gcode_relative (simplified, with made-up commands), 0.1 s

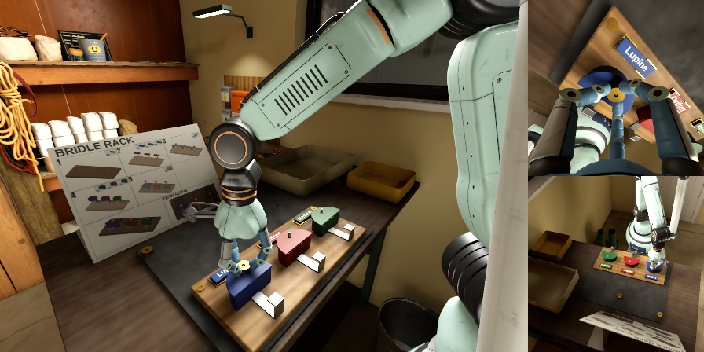R 283 234 90, 0 0 -100, 42 -91 0, 21, tips 0 -17 146, 17 4 145, -16 13 146. Base. Camera -48 410 446, 75 -52 -41, -56 -83 0

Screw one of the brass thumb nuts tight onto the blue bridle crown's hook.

G91 G1 X0.0 Y0.0 Z0.0 A0.0 B0.0 C0.0 S5.4
